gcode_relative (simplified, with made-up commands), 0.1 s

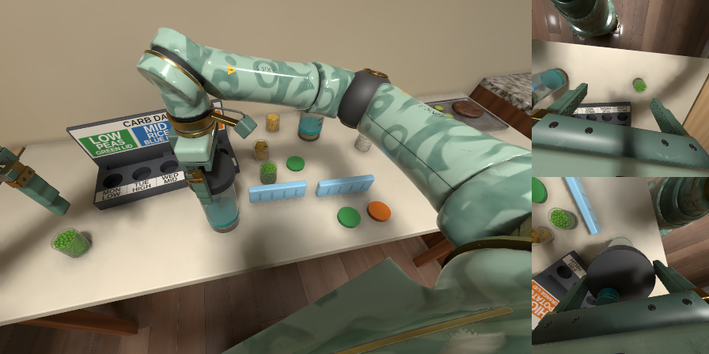R 430 -57 189, 0 0 -100, -91 42 0, 110. L 428 218 259, 0 0 -100, 37 93 0, 110. Base. Head -26 51. Camera 128 -33 528, 56 -28 -78, -44 -90 0

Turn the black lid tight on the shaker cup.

T1 G91 G1 X0.0 Y-0.4 Z2.3
